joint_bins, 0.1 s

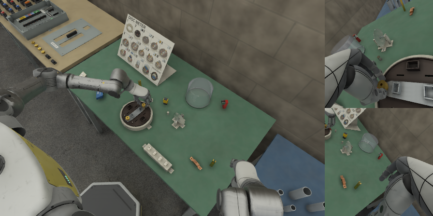R joints 32 106 -41 126 94 -37 7, 525 -438 312, 0 0 -100, 87 50 0, 54, tips 11 2 134, 16 99 135, 7 47 80, -11 43 71. L joints 37 46 -54 103 56 -47 1, 631 150 65, 4 -4 -100, -59 81 -6, 13, tips 16 -35 134, 25 -66 136, 6 -62 135, -11 -58 131. Torso joints 871. Base. Camera 230 -372 1044, 39 36 -84, 68 -73 1

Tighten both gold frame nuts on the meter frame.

128 128 128 128 128 128 128 134 128 128 128 128 128 128 128 128 128 128 128 128 138 128 124 118 162 124 86 0 128 128 128 128 128 128 128 128 128 128 128 128 128 128 128 128
